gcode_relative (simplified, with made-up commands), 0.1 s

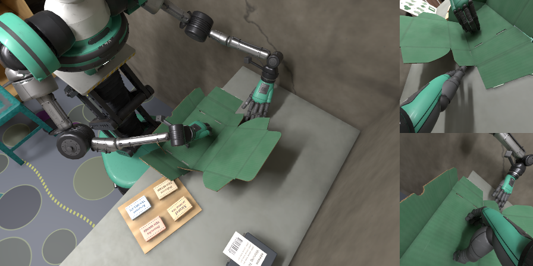R 454 36 817, 1 1 -100, 5 100 1, 78, tips 15 1 125, 21 93 126, 4 93 126, -12 94 122, -28 95 107. L 558 335 818, -5 19 -98, -26 95 20, 28, tips 56 -104 74, 26 -141 100, 5 -154 102, -18 -145 97, -39 -120 88. Base. Camera 754 -345 1755, -28 38 -88, 80 61 1

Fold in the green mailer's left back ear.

T1 G91 G1 X0.0 Y0.0 Z0.0 A0.0 B0.0 C0.0 S79.3
T2 G91 G1 X-10.1 Y-4.4 Z3.8 A-0.2 B0.0 C0.2 S27.9
